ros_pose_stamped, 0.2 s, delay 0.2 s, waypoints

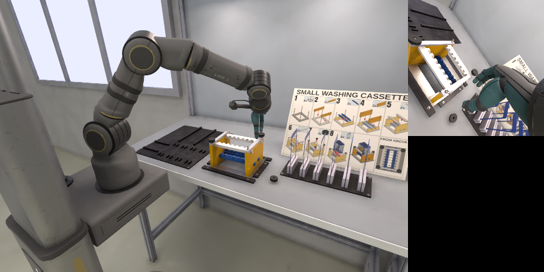R 425 -310 180, 0 1 -100, 96 26 1, 45, tips 12 10 104, 18 68 105, 4 68 105. Base. Camera -281 -596 502, 74 54 -40, 56 -82 -8
pose: {position: {x: 0.4252, y: -0.3101, z: 0.1799}, orientation: {x: -0.606, y: -0.795, z: -0.005, w: 0.001}}
gripper: {position: 0.0451}
thumb: {thumb_x: 0.0121, thumb_y: 0.0103, thumb_z: 0.1044}
index: {index_x: 0.0177, index_y: 0.0678, index_z: 0.1050}
middle: {middle_x: 0.0038, middle_y: 0.0682, middle_z: 0.1050}
base: {forward: 0.0000, left: 0.0000, turn_left: 0.000}

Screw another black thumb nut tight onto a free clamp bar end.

pose: {position: {x: 0.4268, y: -0.3750, z: 0.0796}, orientation: {x: -0.576, y: -0.817, z: -0.003, w: 0.000}}
gripper: {position: 0.0449}
thumb: {thumb_x: 0.0122, thumb_y: 0.0104, thumb_z: 0.1044}
middle: {middle_x: 0.0038, middle_y: 0.0683, middle_z: 0.1046}
base: {forward: 0.0001, left: -0.0001, turn_left: 0.000}
